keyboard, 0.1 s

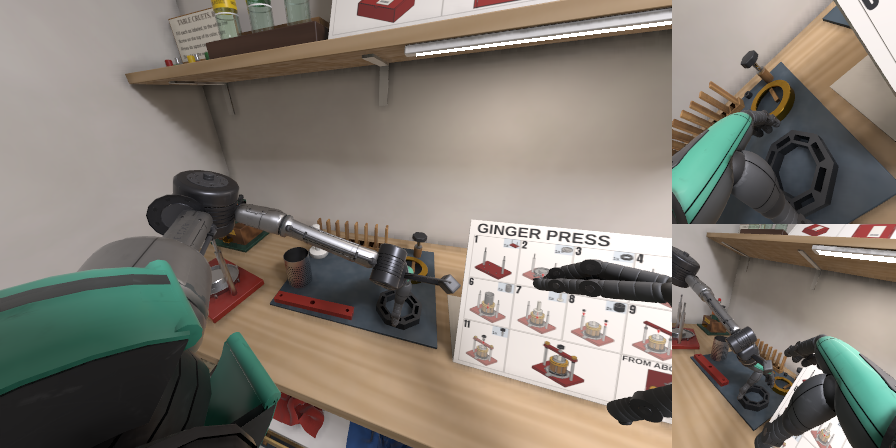R 237 232 141, -48 77 43, -12 -54 83, 96, tips 15 -12 123, 21 106 124, 4 106 125, -13 107 122, -28 104 102. L 133 457 397, 1 100 2, -42 2 -91, 96, tips 15 21 118, 21 -115 119, 4 -115 120, -12 -116 116, -28 -113 96. Base. Head 46 26. Camera 504, -3 49 87, 100 7 0

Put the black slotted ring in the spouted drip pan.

L> f6
